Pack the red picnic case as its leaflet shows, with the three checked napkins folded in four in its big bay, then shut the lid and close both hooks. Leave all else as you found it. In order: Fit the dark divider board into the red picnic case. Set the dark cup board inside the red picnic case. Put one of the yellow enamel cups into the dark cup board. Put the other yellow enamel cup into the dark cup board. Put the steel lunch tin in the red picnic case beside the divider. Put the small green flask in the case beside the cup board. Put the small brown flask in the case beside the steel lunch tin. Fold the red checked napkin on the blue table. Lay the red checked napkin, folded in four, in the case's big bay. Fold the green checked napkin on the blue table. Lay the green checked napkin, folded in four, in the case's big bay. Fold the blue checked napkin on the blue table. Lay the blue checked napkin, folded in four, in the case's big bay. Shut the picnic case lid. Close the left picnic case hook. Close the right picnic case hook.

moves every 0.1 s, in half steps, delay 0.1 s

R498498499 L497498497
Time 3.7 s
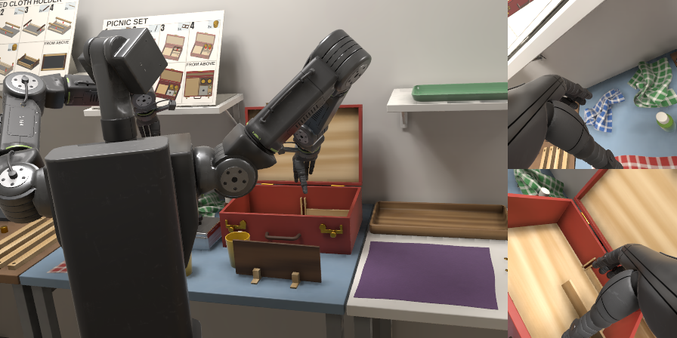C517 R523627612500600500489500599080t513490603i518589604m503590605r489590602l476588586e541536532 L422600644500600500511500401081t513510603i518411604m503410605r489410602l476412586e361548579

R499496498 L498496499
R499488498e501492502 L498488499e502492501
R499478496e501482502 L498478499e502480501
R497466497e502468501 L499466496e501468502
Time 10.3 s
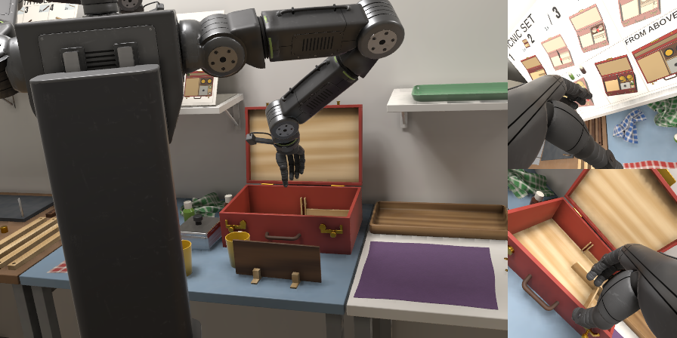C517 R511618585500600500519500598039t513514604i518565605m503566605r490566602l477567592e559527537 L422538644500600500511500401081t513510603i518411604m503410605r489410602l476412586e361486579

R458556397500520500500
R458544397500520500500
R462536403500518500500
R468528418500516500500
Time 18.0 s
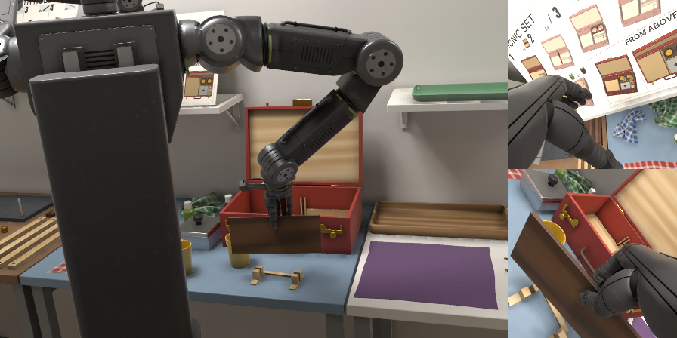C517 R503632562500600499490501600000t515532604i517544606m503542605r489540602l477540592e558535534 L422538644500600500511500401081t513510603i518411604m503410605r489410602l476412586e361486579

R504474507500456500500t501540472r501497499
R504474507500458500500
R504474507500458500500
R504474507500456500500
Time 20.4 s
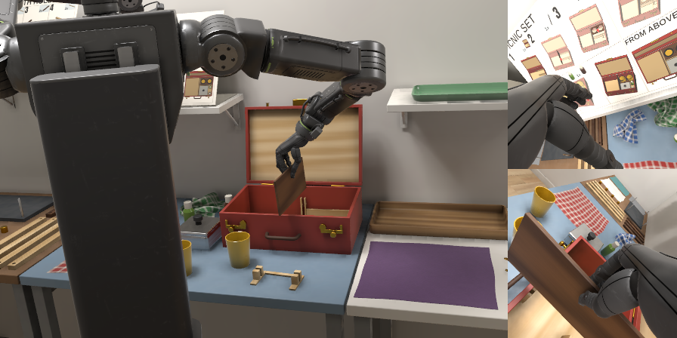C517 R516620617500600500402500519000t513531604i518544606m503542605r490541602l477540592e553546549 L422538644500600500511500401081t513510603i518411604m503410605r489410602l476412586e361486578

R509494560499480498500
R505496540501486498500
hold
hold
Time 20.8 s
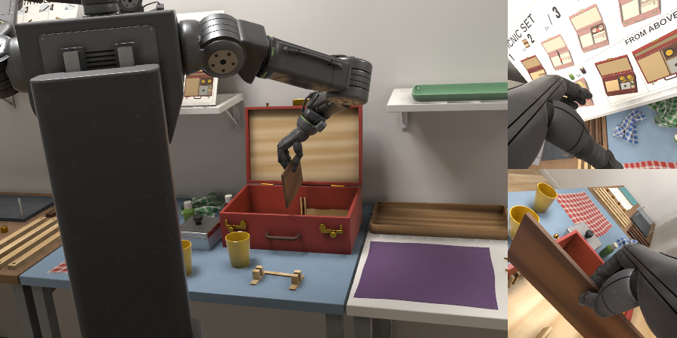C517 R517619625500600499400500509000t513531604i518544606m503542605r490541602l477540592e548551556 L422538645500600500511500401081t513510603i518411604m503410605r489410602l476412586e361485578

hold
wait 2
R498498499
R498502501501502502500
R501506502502504506500
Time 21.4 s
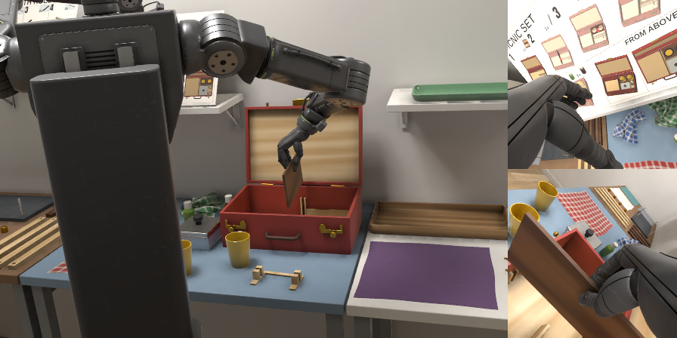C517 R517620626500600500400500509000t513531604i518544606m503542605r490541602l477540592e547552557 L422538644500600500511500401081t513510603i518411604m503410605r489410602l476412586e361486578

R502512506502506508500
R502516508503506510500
R500518508503506510500
R500514506503506510500
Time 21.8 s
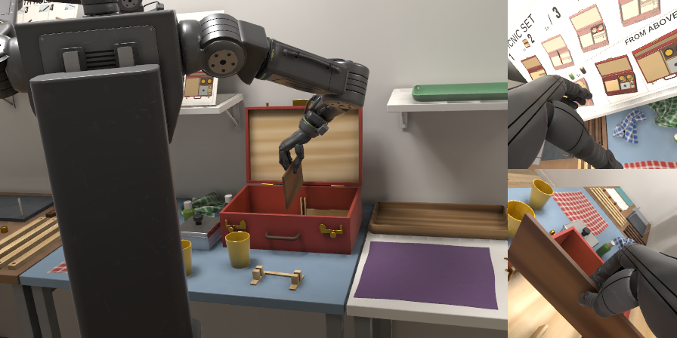C517 R518622627495600501401495512000t513531604i518544606m503542605r490541602l477540592e546554557 L422538644500600500511500401081t513510603i518411604m503410605r489410602l476412586e361486578

R499510504
hold
hold
hold
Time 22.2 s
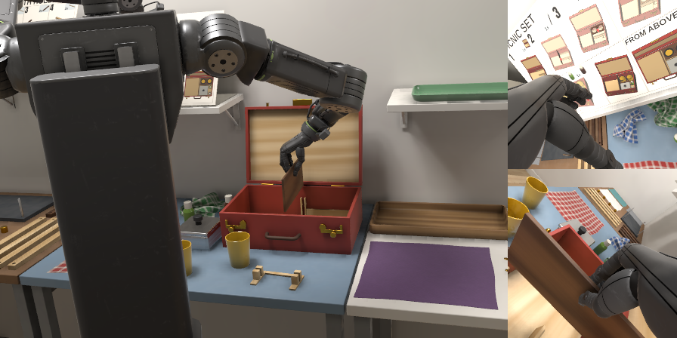C517 R518624628493600502401492514000t513531604i518544606m503542605r490541602l477540592e545555558 L422538644500600500511500401081t513510603i518411604m503410605r489410602l476412586e361486578

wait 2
R498500499
R498504499
R497508497
R497510497
R497510497
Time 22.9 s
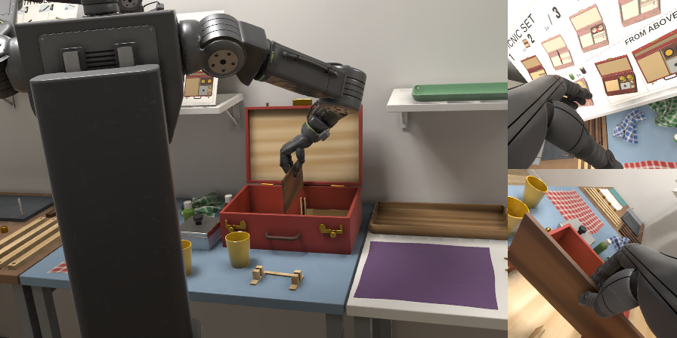C517 R517625628493600502401492514000t513531604i518544606m503542605r490541602l477540592e545556558 L422538644500600500511500401081t513510603i518411604m503410605r489410602l476412586e361486578

R499508496
hold
hold
hold
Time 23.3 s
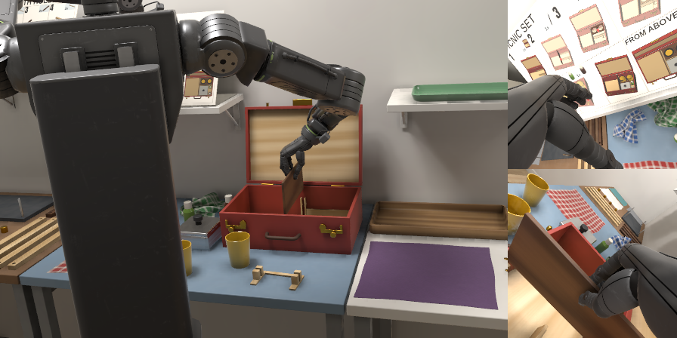C517 R518626628493600502401493514000t513531604i518544606m503542605r490541602l477540592e544557558 L422538644500600500511500401081t513510603i518411604m503410605r489410602l476412586e361486578

R498498499
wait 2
Rt499540472r501496498
hold
R497500497
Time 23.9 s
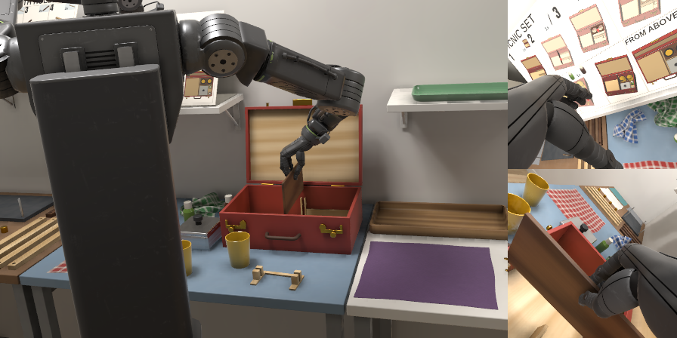C517 R518626628493600502401493514000t513531604i518543606m503542605r490541602l477540592e544557558 L422538644500600500511500401081t513510603i518411604m503410605r489410602l476412586e361486578

R499504496l501497499
R499512496
R499518496
R497524497
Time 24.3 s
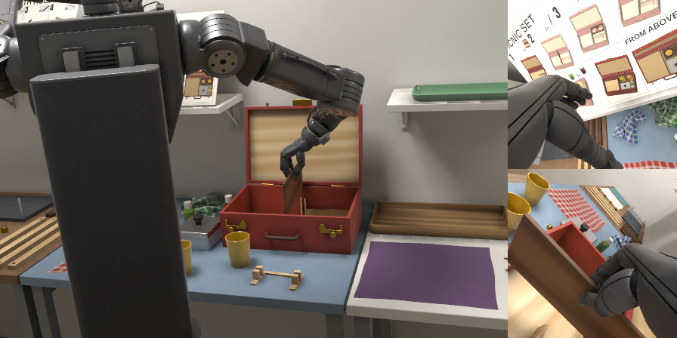C517 R518628628493600502401492514000t513531604i518543606m503542605r490541602l477539592e543558559 L422538644500600500511500401081t513510603i518411604m503410605r489410602l476412586e361486578

R497526497
R497520497
R498514499
hold
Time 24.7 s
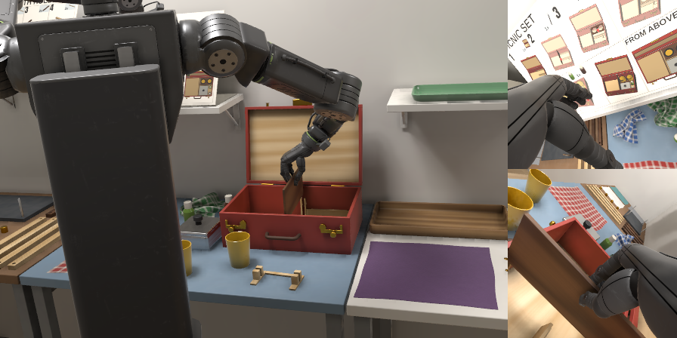C517 R517631628493600502401492514000t513531604i518543606m503542605r490541602l477539592e542560560 L422538644500600500511500401081t513510603i518411604m503410605r489410602l476412586e361486578

R499502498
hold
R499498496
hold
hold
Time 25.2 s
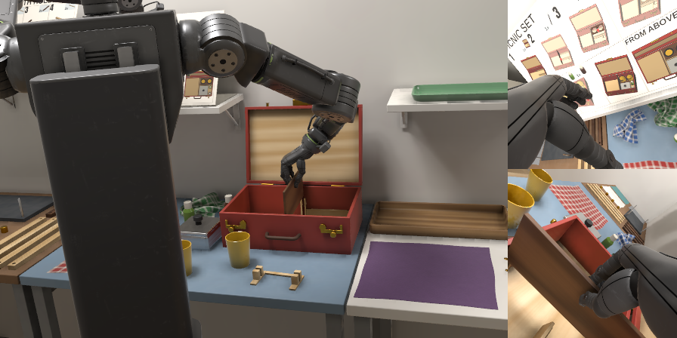C517 R517632628493600502401493514000t513531604i518543606m503542605r490541602l477539592e542560560 L422538644500600500511500401081t513510603i518411604m503410605r489410602l476412586e361486578

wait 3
R497496497
Rt501540473i496468479m501489493l502498499
hold
Rm501490494
Rm499492496r500496498
Rm500491495
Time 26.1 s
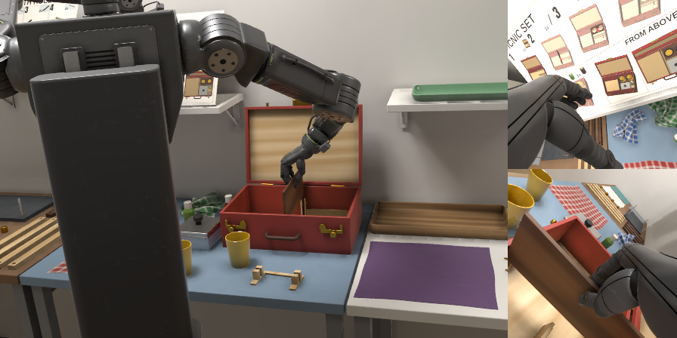C517 R517632628493600502401493514000t513531604i518543606m503542605r490541602l477539592e542560560 L422538644500600500511500401081t513510603i518411604m503410605r489410602l476412586e361486578

Rm502488493l502499499
hold
R499500498m501490494
R499502498
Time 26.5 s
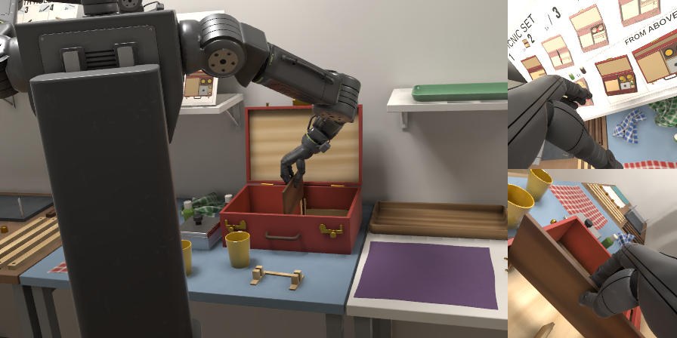C517 R517632628493600502401493514000t513531604i518543606m503542605r489540602l478539591e542560560 L422538644500600500511500401081t513510603i518411604m503410605r489410602l476412586e361486578

R499506498
R498508499m503487492l500499500
R498510499
R498510499
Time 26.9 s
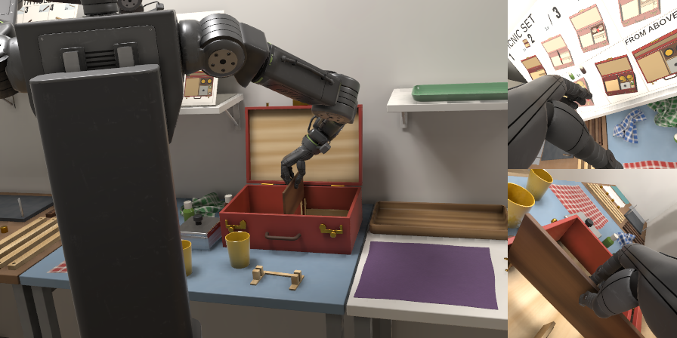C517 R518633628493600502401493514000t513531604i518543606m503542605r489540602l477539592e541561560 L422538644500600500511500401081t513510603i518411604m503410605r489410602l476412586e361486578

Rm501489494
R499504496m501490495
hold
Rm502488493r501495498
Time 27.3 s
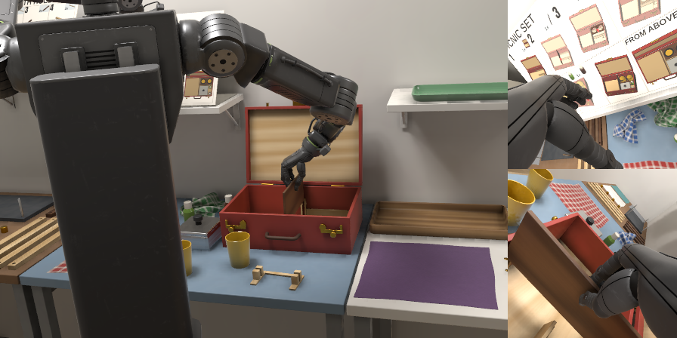C517 R518635629493600502401492514000t513531604i518543606m501542605r489541602l476539592e540561561 L422538645500600500511500401081t513510603i518411604m503410605r489410602l476412586e361485578

Rm503486491
hold
Rm502488492
Rm501490494
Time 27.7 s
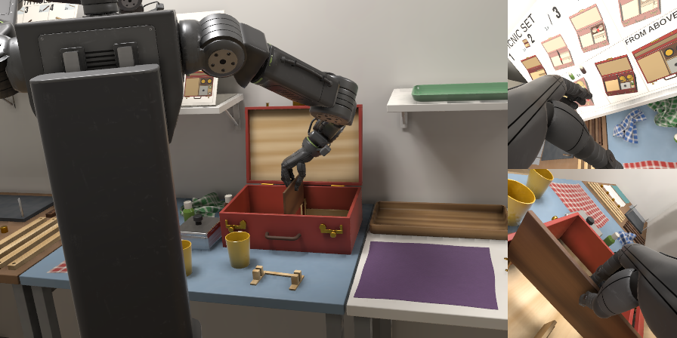C517 R518635629493600502401492514000t513531604i518543606m504542605r489540603l476539592e540561561 L422538644500600500511500401081t513510603i518411604m503410605r489410602l476412586e361485578

hold
R496498495502502499500m501489493r502495498l502498499
Rm503486491
R496496493504502499500m502487492
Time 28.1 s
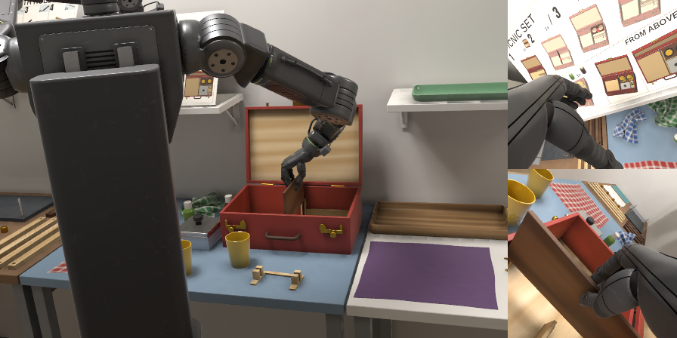C517 R518634629493600502401492514000t513531604i518543606m503542605r489541603l476539592e541561560 L422538644500600500511500401081t513510603i518411604m503410605r489410602l476412586e361485578

R496496493504502499500m500491495
R496494493504502499500
R496496493504502499500m501490494r501494497
Rm502487492
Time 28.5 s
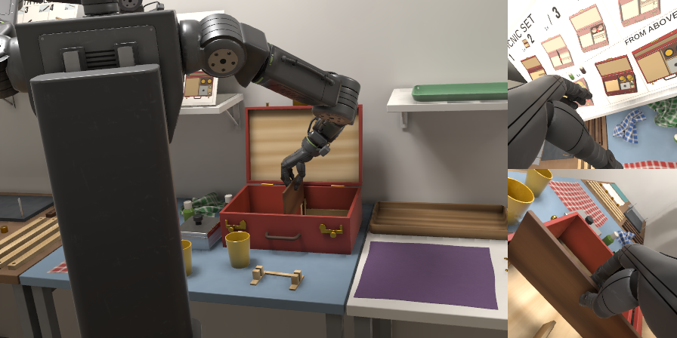C517 R517634628493600504401493515000t513531604i518543606m502542605r490541603l476539592e542560559 L422538644500600500511500401081t513510603i518411604m503410605r489410602l476412586e361485578

hold
hold
Rm500491495
hold
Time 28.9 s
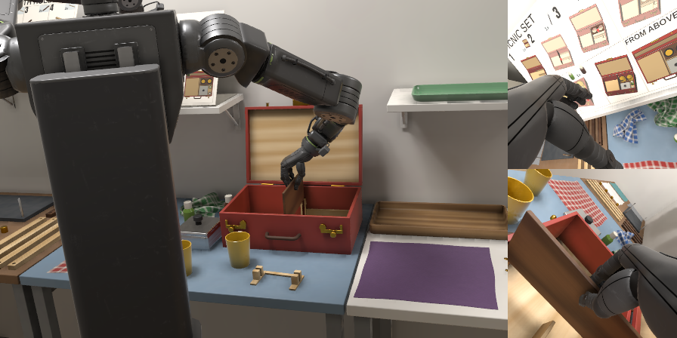C517 R517634628494600505401493515000t513531604i518543606m504542605r490540603l476539592e542560558 L422538645500600500511500401081t513510603i518411604m503410605r489410602l476412586e361485578

Rm501490494
Rm503487491
R497496497
hold
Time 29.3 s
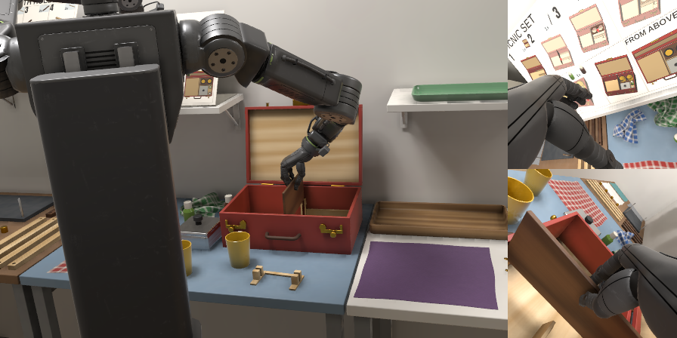C517 R517634628494600505401493515000t512531604i518543606m503542605r490540603l476539592e542560558 L422538644500600500511500401081t513510603i518411604m503410605r489410602l476412586e361485578

R497494497m501490494
hold
Rm500491495
Rm500492496
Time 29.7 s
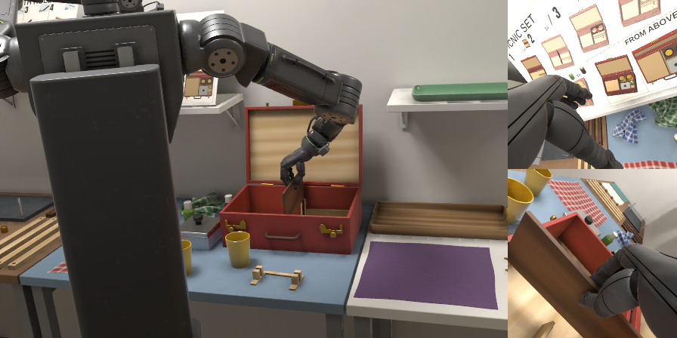C517 R517633628494600505401493515000t513531604i518543606m505542605r490540603l477539592e542560558 L422538644500600500511500401081t513510603i518411604m503410605r489410602l476412586e361485578

R499500496m500491495
R499502496
R499504496
R497506497m502488493
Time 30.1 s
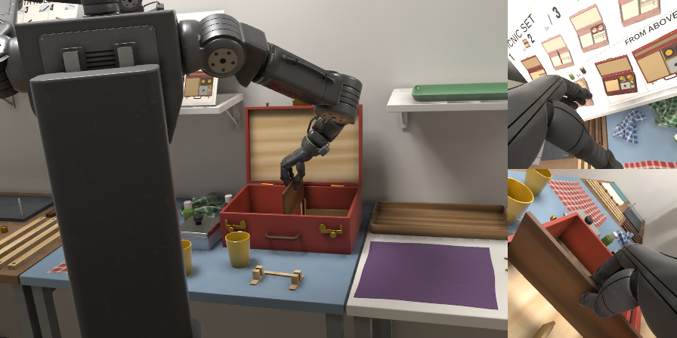C517 R517634628493600505401493515000t513531604i518543606m502542605r490540603l477539592e542560558 L422538644500600500511500401081t513510603i518411604m503410605r489410602l476412586e361486578

R497506497
R497508497
R499506496
R499506496m501489494
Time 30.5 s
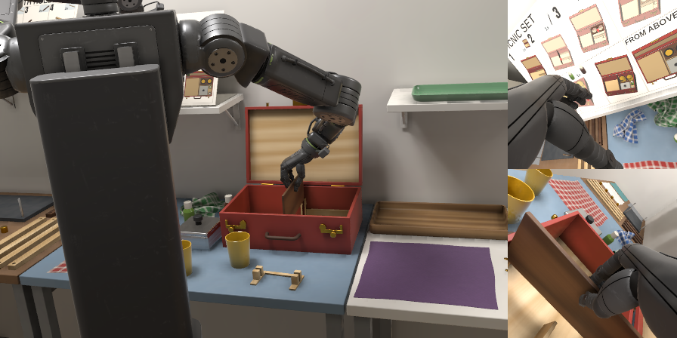C517 R517635628493600505401493516000t513531604i518543606m503542605r490540603l477539592e542561558 L422538644500600500511500401081t513510603i518411604m503410605r489410602l476412586e361486578

hold
Rm501490495
Rm500492496
Rm501490494
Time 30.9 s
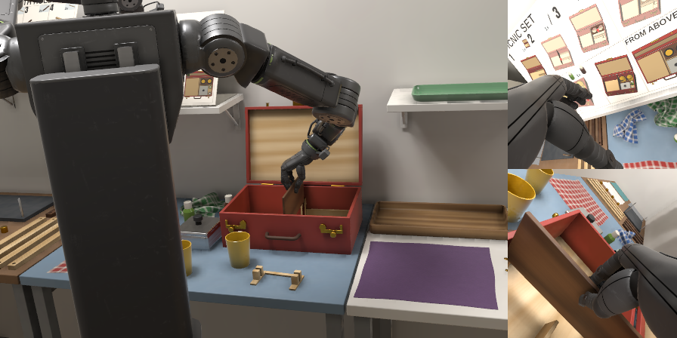C517 R517636628493600505401493515000t513531604i518543606m503542606r490540603l477539592e541561558 L422538644500600500511500401081t513510603i518411604m503410605r489410602l476412586e361485578

Rt501540474m502488493l501499499
Rm501490494
R498498499m503487492r501494497
R498500499
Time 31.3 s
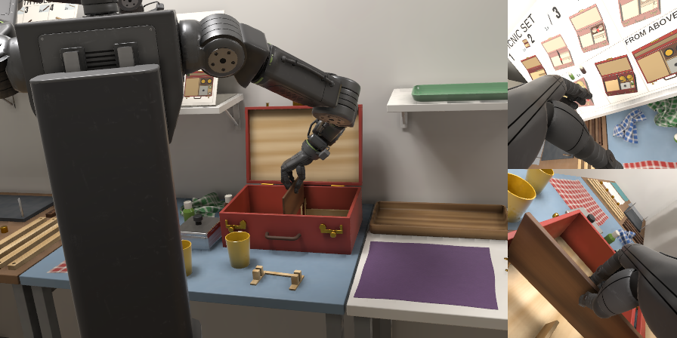C517 R517636628493600505401493515000t513530604i518543606m502541605r490540603l477539591e541561559 L422538644500600500511500401081t513510603i518411604m503410605r489410602l476412586e361485578

R498506499
R498514499t501541473m501490493
R497522497
R497528497m500491494l500499500
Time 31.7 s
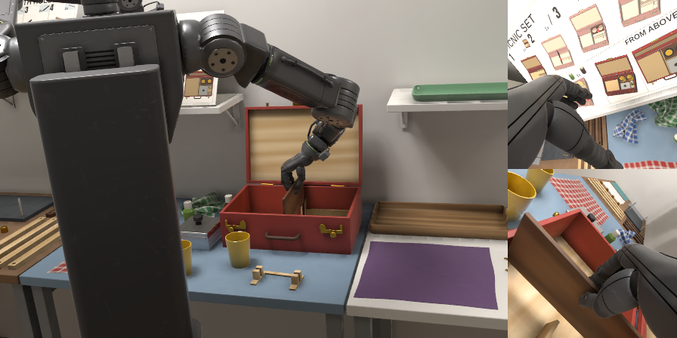C517 R517638628493600505401493516000t513530604i518543606m504542605r489540603l477539591e540563559 L422538644500600500511500401081t513510603i518411604m503410605r489410602l476412586e361486578

R499532496499500498500m500492495
R499532496m499494497
R499534496m497496498
R499532496m498493497
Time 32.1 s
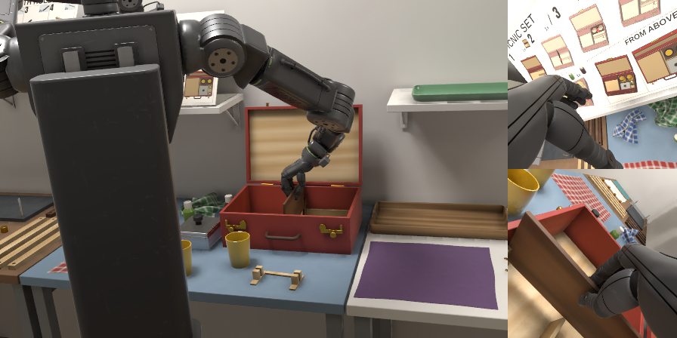C517 R517643628494600505401493516000t513531604i518543606m505542605r489540603l477539592e537565561 L422538645500600500511500401081t513510603i518411604m503410605r489410602l476412586e361485578

R496530495m499492496l501499499
R497524497m500490494r502493497
R497520497
R499514498
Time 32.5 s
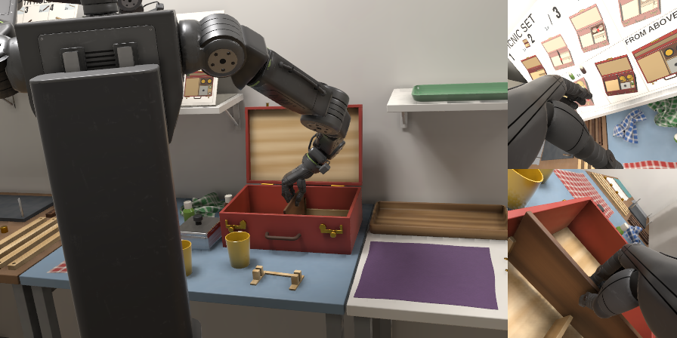C517 R517647628494600504401493516000t513530604i518543606m506542605r489540603l477539591e534568562 L422538644500600500511500401081t513510603i518411604m503410605r489410602l476412586e361485578

Rm497495498r502493496
hold
Rt502541473m498494497
Rm500491494
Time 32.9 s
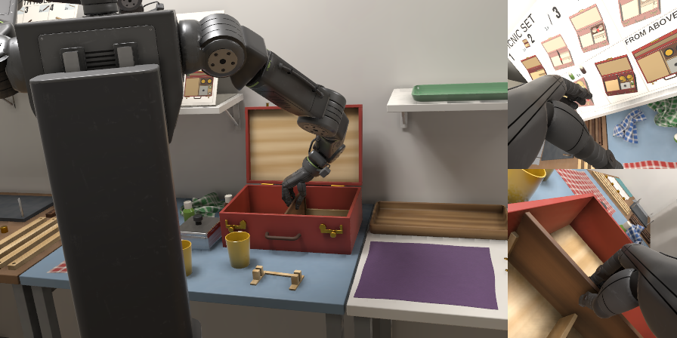C517 R517649628494600504401493515000t513530604i518543606m504542606r490540603l477539591e533568563 L422538644500600500511500401081t513510603i518411604m503410605r489410602l476412586e361485578

hold
hold
Rm497494497
Rt499523490i498483492m498496499r500497498
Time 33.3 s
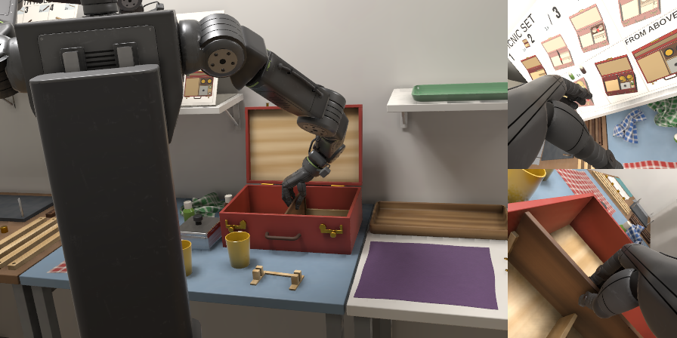C517 R517649628494600504401493515000t513530604i518543606m507542605r490540603l477539591e533568563 L422538644500600500511500401081t513510603i518411604m503410605r489410602l476412586e361486578

Rt500499500i500499500m501500500r500499500l499500500
Ri500501500m502501500r500501500l500501500
Rt500499500i500501500r500502500l499502500
R499500496t499499500i500502500m501502500r500502500l500503500
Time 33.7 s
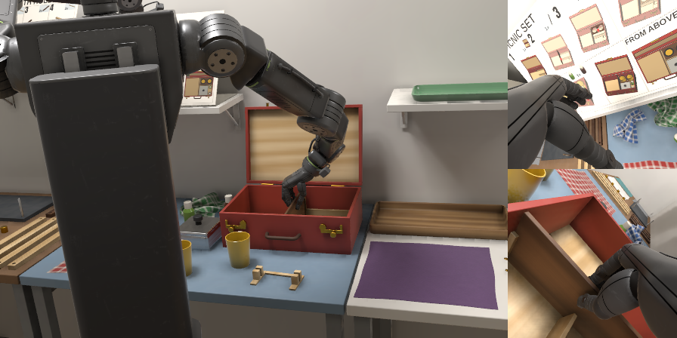C517 R517649628494600504401494515004t514528604i518545606m506544606r489541603l477540591e533568563 L422538644500600500511500401081t513510603i518411604m503410605r489410602l476412586e361486578

Rt499498499i500503499m501503499r501503500l500504500
Rt499493500i500511499m501511500r501510500l499514501
Rt500491500i500519499m499512500r500513500l499517501
Rt500494500i500512499m498510500r500510499
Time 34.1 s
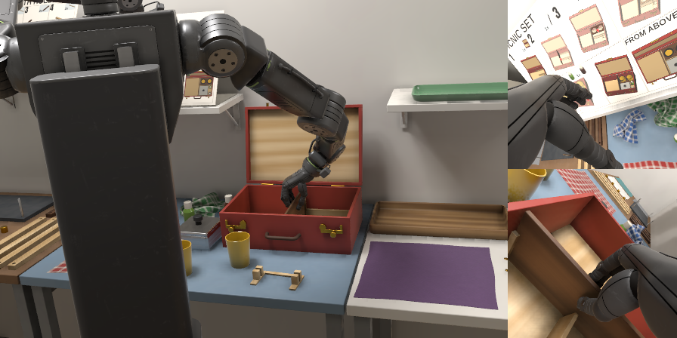C517 R517649628494600504401493516019t513522604i518555605m507554605r490550603l476553592e533568563 L422538644500600500511500401081t513510603i518411604m503410605r489410602l476412586e361485578

Ri499505500m498505500r499509499l501508500
Ri500499500
Rm498501500
hold
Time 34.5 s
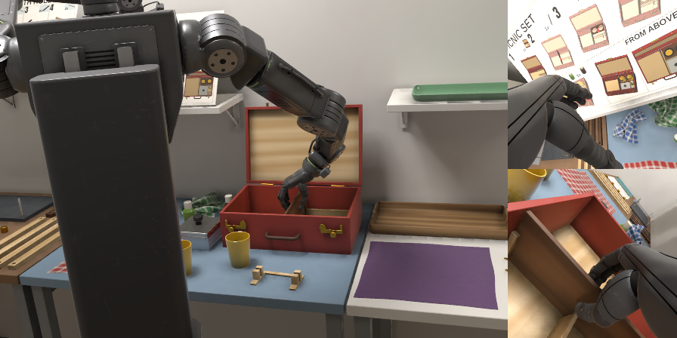C517 R517649628494600504401493516027t513520604i518560605m505558605r489559602l477561592e533568563 L422538644500600500511500401081t513510603i518411604m503410605r489410602l476412586e361486578

hold
R497488497 L491502490500502500500
R497478497 L482506482500506500500
R497456497 L465514466500512500500
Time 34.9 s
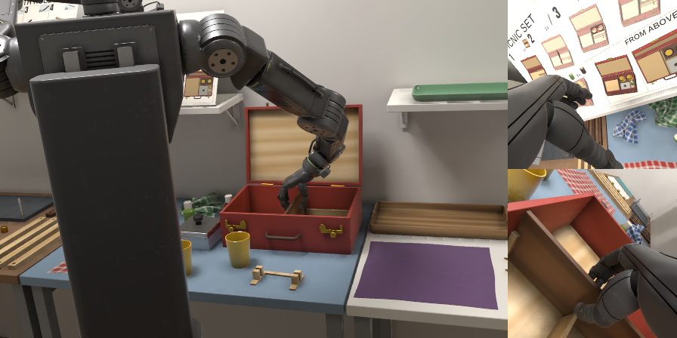C517 R517648628494600504401493516027t513519604i518559605m504559605r489559602l477561592e534568563 L422538644500600500511500401081t513510603i518411604m503410605r489410602l476412586e360486578

R497438497 L449524452500518500500
R498416494500504500500 L432532436500524500500
R499402488500510500500 L421538427500528500500e396512457
R503394481498518501500 L415542420499530498500e390518448
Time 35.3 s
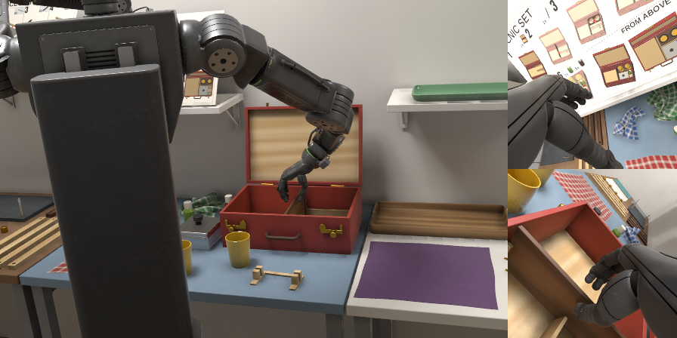C517 R517639628494600505402494516027t513519604i518559605m504559605r489559602l477561592e541562559 L414542637500600500501500400081t513510603i518411604m503410605r489410602l476412586e347487574

R505392474498526501500 L414544416499532498500
R508394469498532499500 L413544414500532500500
R507394467498536499500 L413544414500534500500
R507396465496538499500 L411544415498534501500
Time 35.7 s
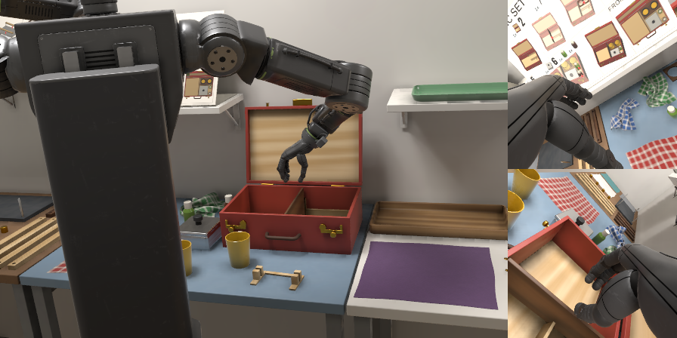C517 R519623625496600504405495530027t513519604i518559605m504559605r489559602l477561592e551548550 L401549625500600501485501401081t513510603i518411604m503410605r489410602l476412586e330491564

R504396463496540499500 L411544415498534501500
R504396463496540499500 L412544417498532501500e406556404
R506396463496538499500 L412546417498532501500e414558395
R506396463496538499500 L414544416500532500500e422564387
